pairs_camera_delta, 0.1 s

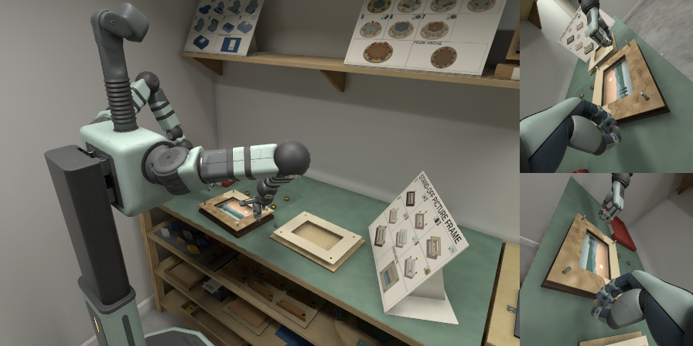R -6 164 1217, 0 90 44, -19 -43 88, 9, tips 13 27 104, 21 48 106, 5 48 105, -8 34 50. L -230 64 1428, 0 90 44, -97 -10 21, 9, tips 13 -28 104, 20 -50 105, 4 -49 105, -8 -34 49. Base. Camera 1617, -1 -90 -43

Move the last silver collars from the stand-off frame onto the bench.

R: position x=+16 y=+27 z=+14 rotation rx=+0.0 ry=+0.0 rz=-0.1 grip=-9 thumb thumb_x=+1 thumb_y=+14 thumb_z=-4 index index_x=-2 index_y=-8 index_z=-3 middle middle_x=+0 middle_y=-7 middle_z=-3 ring ring_x=+0 ring_y=+0 ring_z=-2 | L: position x=+2 y=+20 z=+27 rotation rx=+0.1 ry=+0.0 rz=-0.1 grip=-9 thumb thumb_x=+0 thumb_y=-13 thumb_z=-5 index index_x=-2 index_y=+8 index_z=-3 middle middle_x=+0 middle_y=+6 middle_z=-3 ring ring_x=+0 ring_y=+0 ring_z=-2 | base forward=+0 left=+0 turn_left=+0.0
